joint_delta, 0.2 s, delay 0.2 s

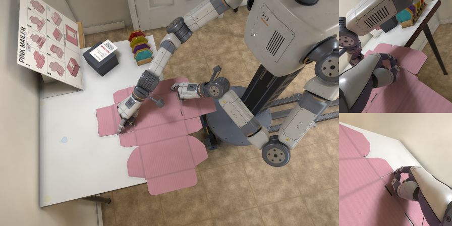R joints 45 20 -49 78 19 -52 34, 709 -86 797, 25 6 -97, 94 22 25, 0, tips 32 78 94, 30 107 123, 6 40 64, -10 38 59, -22 37 55. L joints 38 23 -70 118 18 -65 37, 431 -78 803, 14 -15 -98, -68 70 -21, 0, tips 33 -78 95, 29 -105 123, 5 -40 64, -10 -37 59, -22 -38 54. Torso joints 646. Camera 717 343 1761, -18 -36 -92, -87 49 -2

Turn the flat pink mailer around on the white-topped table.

R467504489625465455521500t500500500i499499500m500500501r500500500l500500500 L388645561584374664541500t501501500i500495499m500500500r500500500l500500500
